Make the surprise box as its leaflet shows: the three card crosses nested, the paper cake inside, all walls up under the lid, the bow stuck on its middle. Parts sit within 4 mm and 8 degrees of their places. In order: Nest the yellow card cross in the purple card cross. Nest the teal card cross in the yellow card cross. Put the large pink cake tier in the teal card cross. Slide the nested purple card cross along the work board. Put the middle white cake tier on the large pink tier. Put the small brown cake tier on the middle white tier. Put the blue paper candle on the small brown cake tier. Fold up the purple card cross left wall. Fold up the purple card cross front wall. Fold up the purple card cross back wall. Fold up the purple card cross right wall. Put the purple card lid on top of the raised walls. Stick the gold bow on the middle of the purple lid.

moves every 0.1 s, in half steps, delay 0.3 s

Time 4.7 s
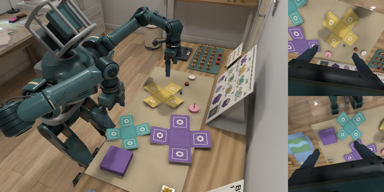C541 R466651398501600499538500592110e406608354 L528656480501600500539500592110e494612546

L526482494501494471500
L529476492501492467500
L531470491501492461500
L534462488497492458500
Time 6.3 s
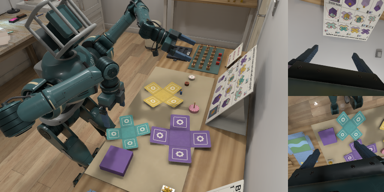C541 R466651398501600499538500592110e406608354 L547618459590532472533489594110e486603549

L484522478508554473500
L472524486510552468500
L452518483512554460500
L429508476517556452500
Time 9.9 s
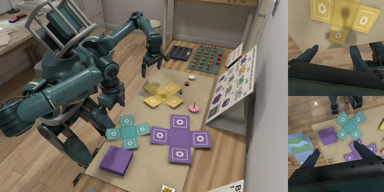C541 R466651398501600499538500592110e406608354 L503681510490599511426500432110e483629575

R500500500500560500500 L498552501
R500500500500578500500e489480511 L500558500
R500500500500588500500 L500552500
R500500500500588500500 L500538500
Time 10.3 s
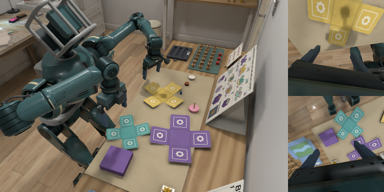C541 R466651398501600499556500583110e405608355 L503686510490599511426500432097e484630575

R500500500500586500500e490480513 L500518500
R500498500500588500500 L500506500
R500498500500588500500
R500500500500586500500e489478515
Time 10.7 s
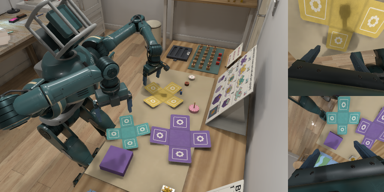C541 R466651398500600499594500533110e403604357 L502696510490599511426500432097e485634575

R500500500500578500500e493488509
R499502503499564498500
R496512506500542500500e501504497
R492522512499526503494
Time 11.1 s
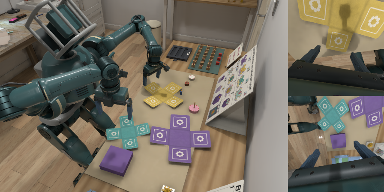C541 R466651398500600499595500469110e401600360 L502696510490599511426500432097e485634575

R486536519500524504500
R482546525498528505490
R481552527498532505500
R482552529498532505496e521508498
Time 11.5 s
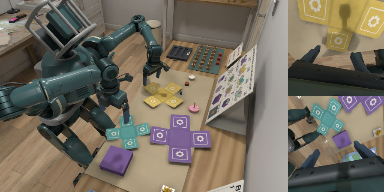C541 R465654400500600499581500442106e401599360 L502696510490599511426500432097e485634575

R480556530499534507500
R480556530499534507487
R480556530498534505500
R480558530496534506500
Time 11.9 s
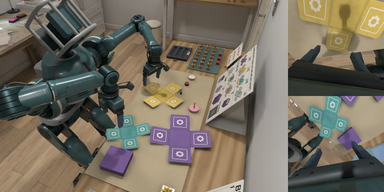C541 R461666406495600498565502424096e404600361 L502696510490599511426500432097e485634575

R479560528496532506500
R479562528495532504500
R481564527495532504500e538494529
R483564527495530504500e543498530
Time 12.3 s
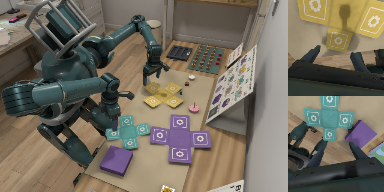C541 R457679412490599498543502410083e410599363 L502696510490599511426500432097e485634575

R488556518497522503500e540512513
R491542510499512503500e531524496
R495524504500506500500e517520493
hold
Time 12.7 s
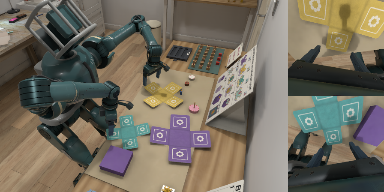C541 R453692418486599497522500402083e419598369 L502696510490599511426500432097e485634575

hold
hold
L497514499
L497530497
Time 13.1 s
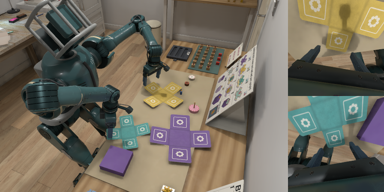C541 R452697419485599497518500402083e423602369 L502696510490599511426500432097e485634575

L497538499
L497538499
L500528500
L500520500
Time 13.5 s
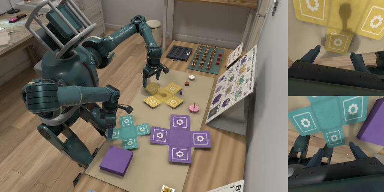C541 R452697419486599498518500402083e423602369 L502700509490599511427500432097e486635575

L500510500
hold
hold
L500500500502500499484
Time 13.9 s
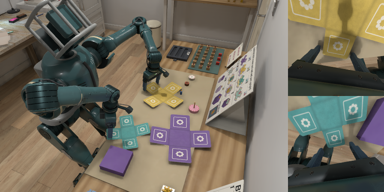C541 R452697419486599498518500402083e423602368 L502706509490599511426500432097e487637574

hold
hold
hold
hold
hold
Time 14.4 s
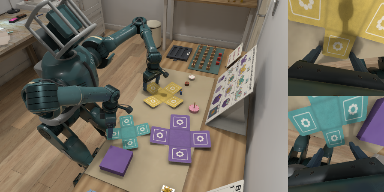C541 R452697419486599498518500402083e423602368 L502706509490599511426501432087e487637574

L500492500500500500497
L500478500
L500468500
L500468500
L500476500
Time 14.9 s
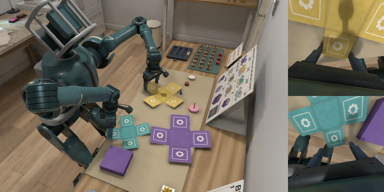C541 R452697419486599498518500402083e423602368 L502705509490599511426501432083e487637574

hold
hold
hold
L506482489498504501500e505484487
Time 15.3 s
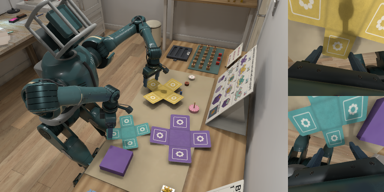C541 R452697419486599498518500402083e423602368 L502699509490599511426501432083e486635575

L513464473498510501500
L525458451500516500500
L536464431500524500500
L543474417497530499500
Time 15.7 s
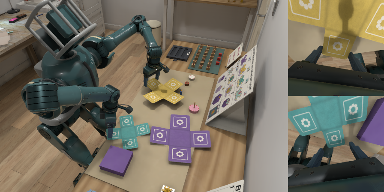C541 R452697419486599497518500402083e423602369 L503696508490599511425500434083e486634574

L546482409497532499500
L546490409499532498500
L546496409499532498500e533488404
L548500408499532498500e527492404
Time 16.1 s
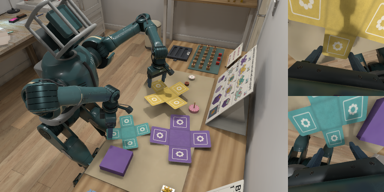C541 R452697419486599497518500402083e423602369 L510690492492599512414499449083e494627560

L548504408497530499500e523502404
L546510409497532499500e518510403
L546514409499532498500
L547518411501530497500
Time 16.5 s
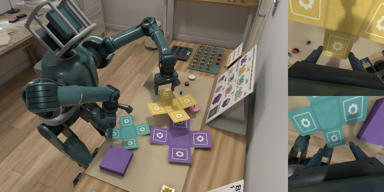C541 R452697419486599497518500402083e423602369 L521689472496599514404500471083e502624539

L548524413499530498500
L544534419499530498500
L538542430501526497500
L527544452501518497500
